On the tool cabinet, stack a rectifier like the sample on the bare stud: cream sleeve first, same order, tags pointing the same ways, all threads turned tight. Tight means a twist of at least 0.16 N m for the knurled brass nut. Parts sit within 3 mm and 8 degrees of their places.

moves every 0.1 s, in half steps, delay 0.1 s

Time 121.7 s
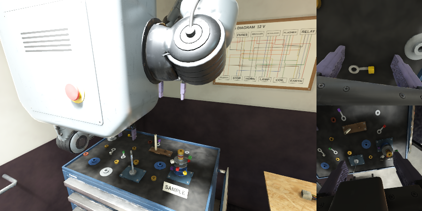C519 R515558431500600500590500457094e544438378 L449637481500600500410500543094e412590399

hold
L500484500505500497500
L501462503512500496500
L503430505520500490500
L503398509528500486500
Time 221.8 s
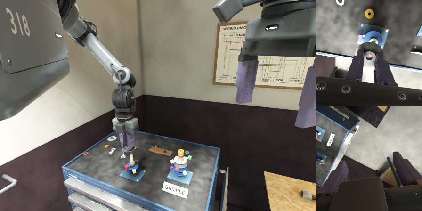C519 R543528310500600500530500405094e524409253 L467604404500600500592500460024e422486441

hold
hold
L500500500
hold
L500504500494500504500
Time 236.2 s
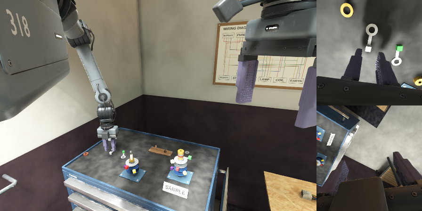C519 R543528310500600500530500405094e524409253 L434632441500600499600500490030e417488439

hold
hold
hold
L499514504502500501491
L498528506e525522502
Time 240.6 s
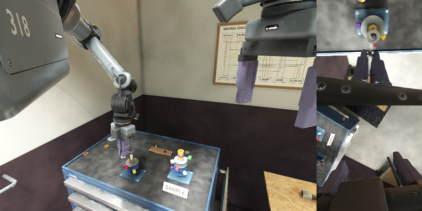C519 R543528310500600500530500405094e524409253 L463608396493599491578500438011e425489441

L500510506491512509500
L494510504497522503500
L490506505501528498500
L486502504501534498500
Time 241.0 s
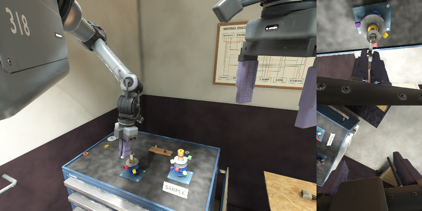C519 R543528310500600500530500405094e524408253 L463610397486598486570500429011e430491441

L484502503500536500500
L486502504502536501500
L487504506504534495500
L490508505506532487500
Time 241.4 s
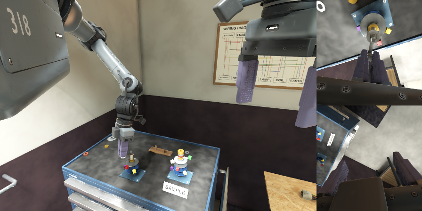C519 R543528310500600500530500405094e524408253 L460610398485599492548500413011e430491441

L494514506509524480500
L496516505508516477500
L499510504505508485500
hold
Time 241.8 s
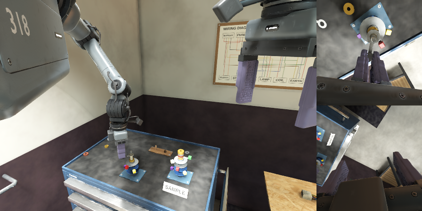C519 R543529310500600500530500405094e524408253 L459613400499600500534500406011e424489441

hold
hold
L502514501
L502528501
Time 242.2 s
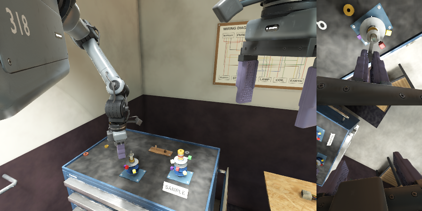C519 R543528310500600500530500405094e524408253 L459613400500600500534500406011e423489441

L500526500
L499516502
L499508502
hold
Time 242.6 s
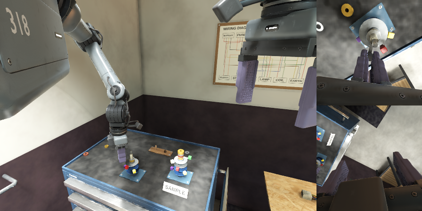C519 R543528310500600500530500405094e524408253 L459618400500600500534500406011e426492441

hold
L502500501500500500528
hold
hold
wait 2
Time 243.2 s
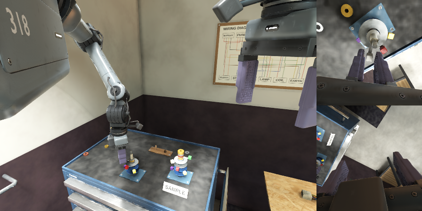C519 R543528310500600500530500405094e524408253 L460618400500600500534500406029e426492441

hold
L498496499
L496482507500494500500
L491472520500484500500
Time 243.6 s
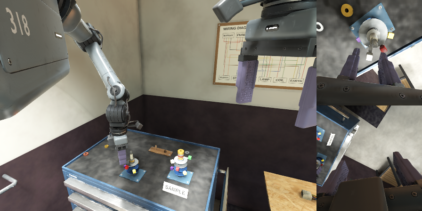C519 R543528310500600500530500405094e524408253 L459617400500600500534500406039e426492441

L480478548500462500500
L468492576500438500500
L459508598500422500500
L454520607500412500500
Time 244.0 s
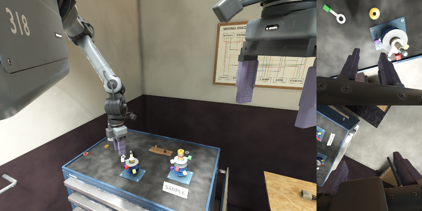C519 R543529310500600500530500405094e524408253 L454614413500600500565500424039e417485440

L453526611500410500500
L453528611500410500500
L453530611500410500500
L453530609500410500500
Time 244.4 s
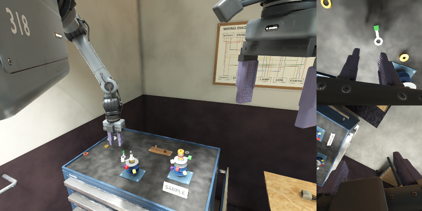C519 R543528310500600500530500405094e524408253 L444620437500600500599500483039e413481439

L455528609500410500500
L455528611502410501500
L453528609502410501500
L455528605500412500500e537538502
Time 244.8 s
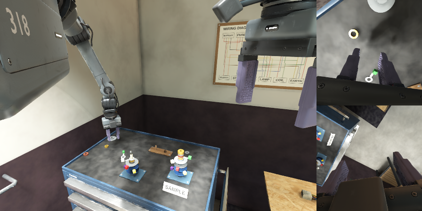C519 R543528310500600500530500405094e524408253 L433626462500600500587500550039e416485440

L461524592500424500500
L475516576502440501500
L477512549502458501500
L487508532502476501500
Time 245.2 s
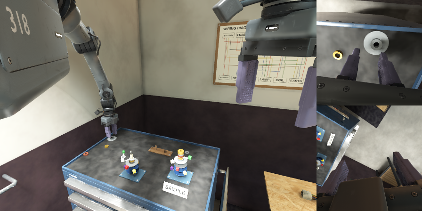C519 R543528310500600500530500405094e524408253 L426631480500600499550501587039e423495440

L493504515502488501500
hold
hold
hold
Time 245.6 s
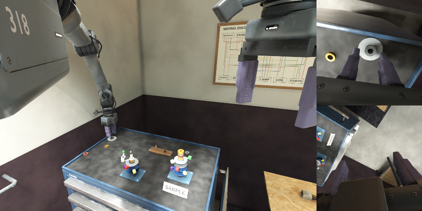C519 R543529310500600500530500405094e524408253 L424632483500600500542500591039e424498439

L499516502500502500496
L498530506
L501532503
L501522503
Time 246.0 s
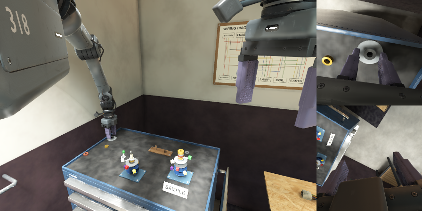C519 R543529310500600500530500405094e524408253 L424636484500600500543500590038e426502438

L500512500
hold
hold
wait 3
L500500500500500500465
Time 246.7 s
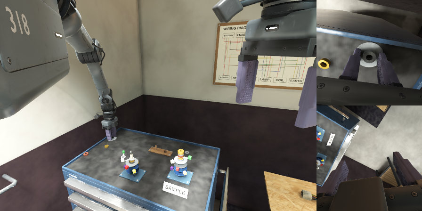C519 R543528310500600500530500405094e524408253 L424638484500600500543500590035e427506437

hold
hold
hold
hold
hold
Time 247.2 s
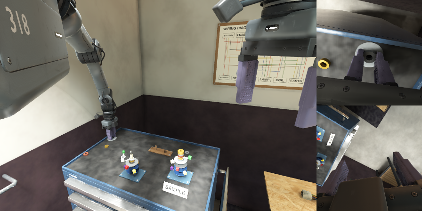C519 R543528310500600500530500405094e524408253 L424638484500600500543500590024e427506437

L501488496
L506470487
L520454466
L537450432
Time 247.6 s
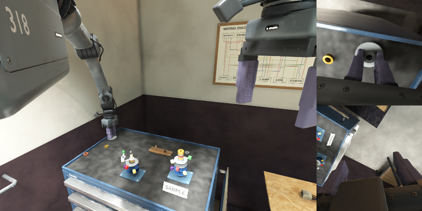C519 R543528310500600500530500405094e524408253 L425634482500600501543500590024e426501438

L552454408
L557458397
L559458393498502499500
L559460393
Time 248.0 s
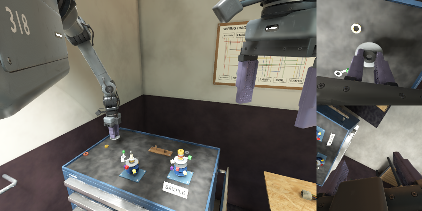C519 R543529310500600500530500405094e524408253 L437623461500600501543499590024e417485440

L559460393498502499500
L561460394
L558460395
L558460395
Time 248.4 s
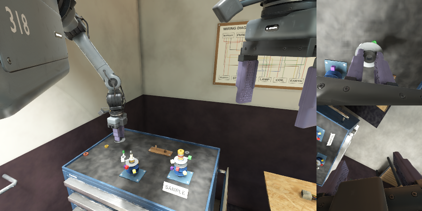C519 R543528310500600500530500405094e524408253 L450614438500600501544499590024e412480439

L558462395500502500500
L558462395
L554470402497502501500
L547482416
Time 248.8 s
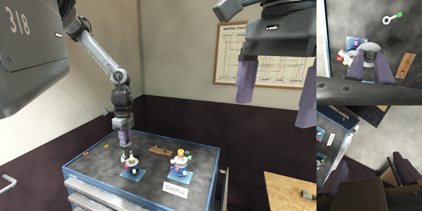C519 R543528310500600500530500405094e524408253 L462606415500600501545499589024e415481440

L535496440
L518510464500500500500e537522504
L508512484e527510503
L504506495
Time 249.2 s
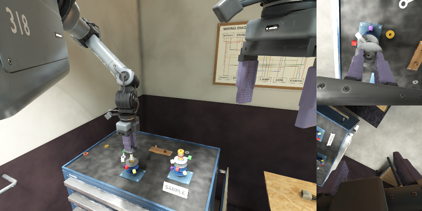C519 R543529310500600500530500405094e524408253 L469606403500600500546500589024e424487441

hold
hold
hold
L500508500495500490500
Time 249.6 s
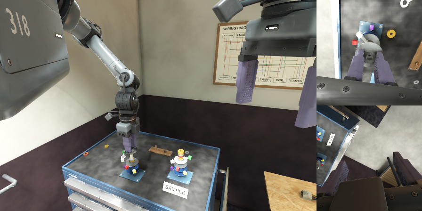C519 R543528310500600500530500405094e524408253 L469606403500600500546500589024e425488441

L499516502490500480500
L495518503489498477500
L496516501490496478500
L497514501494488485500
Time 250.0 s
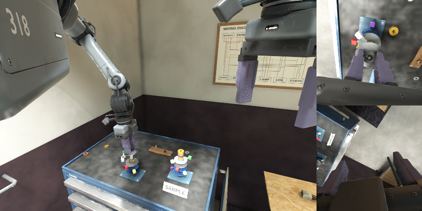C519 R543528310500600500530500405094e524409253 L469609403513599493545500589024e419485440

L499510502497480495500
L502506501500472500500
L507502498499466502500
L509500497500464500500
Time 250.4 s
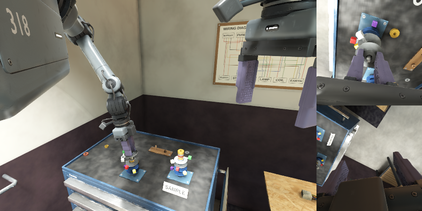C519 R543528310500600500530500405094e524409253 L469611403518598495529500596024e417485440

L509500499500464500500
L509502499500466506500
L507504498499468515500
L504504499499476521500
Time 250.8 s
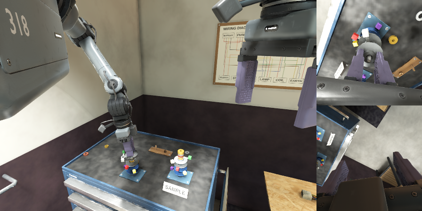C519 R543529310500600500530500405094e524409253 L469612403514599500502500600024e420487440

L502506501498484525500
L501504503499492516500
L499500502500498506500
hold
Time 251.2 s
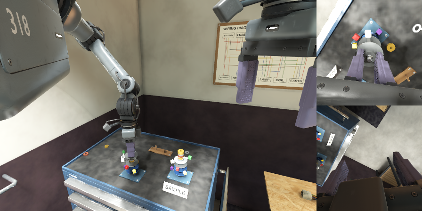C519 R543528310500600500530500405094e524409253 L469612403500600499492501600024e428491441

hold
hold
hold
L500512500
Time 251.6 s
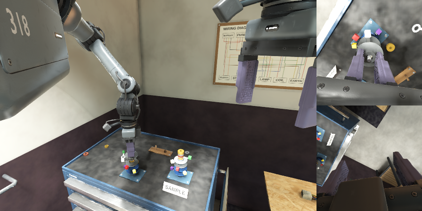C519 R543528310500600500530500405094e524409253 L469612403500600500492500600024e428491441

L498524499
L498524499
L500516500
hold
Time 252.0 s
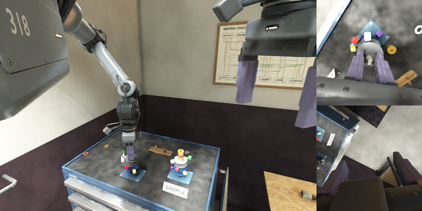C519 R543528310500600500530500405094e524409253 L469616403500600500492500600024e430493441

L500502500
hold
hold
hold
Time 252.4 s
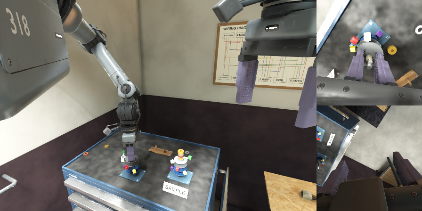C519 R543528310500600500530500405094e524409253 L469617403500600500492500600024e430494441

L500500500500500500511
hold
hold
hold
L500496500
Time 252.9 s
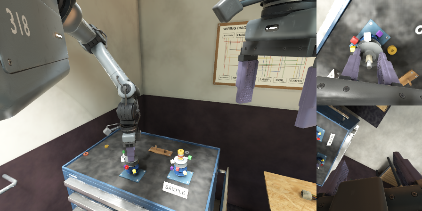C519 R543528310500600500530500405094e524409253 L469617403500600500492500600035e430494441

L499478502
L499458504
L493448508
L486452516
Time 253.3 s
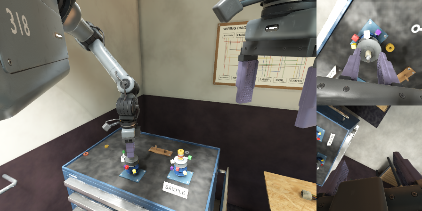C519 R543528310500600500530500405094e524409253 L469611404500600500492500600035e427491441

L468474540
L449498563
L434522579
L429540588
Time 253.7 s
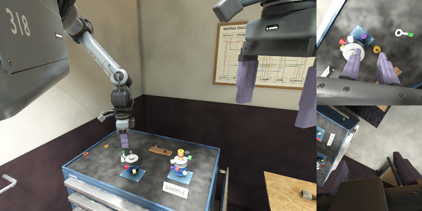C519 R543529310500600500530500405094e524409253 L460607414500600500492500600035e417483440

L428548590
L429548588
L427550587
L429550588
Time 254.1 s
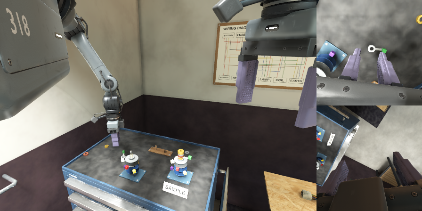C519 R543528310500600500530500405094e524409253 L444617434500600500492500600035e411480439

L429548586
L432546583
L443540572
L454532556
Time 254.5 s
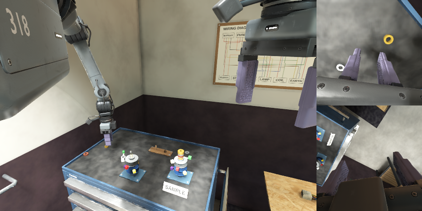C519 R543528310500600500530500405094e524409253 L429628453500600499492501600035e414484439

L468522540
L480514523
L492506510
hold
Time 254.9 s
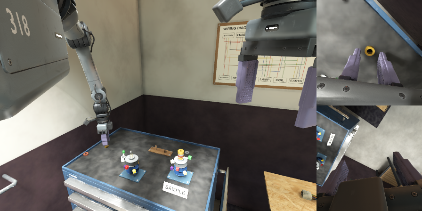C519 R543528310500600500530500405094e524408253 L423632460500600500492500600035e417490439

L500500500
L500500500
L500502500500500500496
L500516500
L498530499
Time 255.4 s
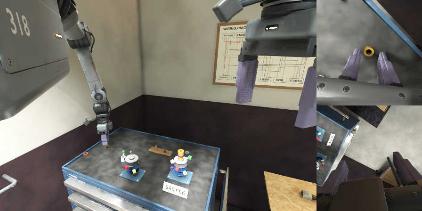C519 R543528310500600500530500405094e524409253 L423633460500600500492500600035e417490439

L501530498e523528499
L500522500
L502510501
hold
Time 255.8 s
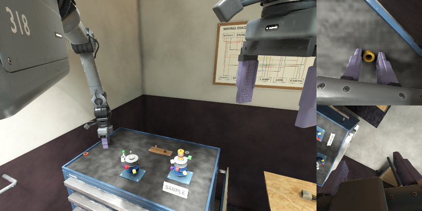C519 R543528310500600500530500405094e524408253 L423639460500600500492500600031e421495439

hold
hold
hold
hold
L500500500500500500469
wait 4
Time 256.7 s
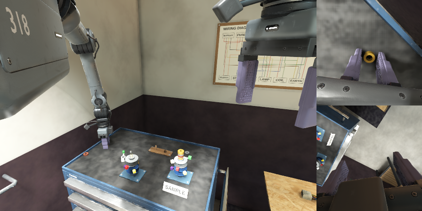C519 R543528310500600500530500405094e524408253 L423639460500600500492500600031e421496439

hold
hold
hold
L503490497
L509472491
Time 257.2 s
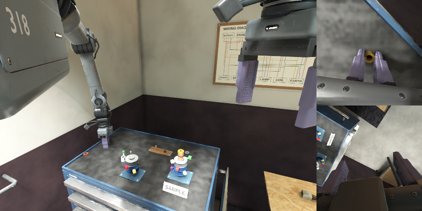C519 R543528310500600500530500405094e524408253 L423639460500600500492500600021e421496439

L524456472
L544448443
L561448423
L568450415500502500500
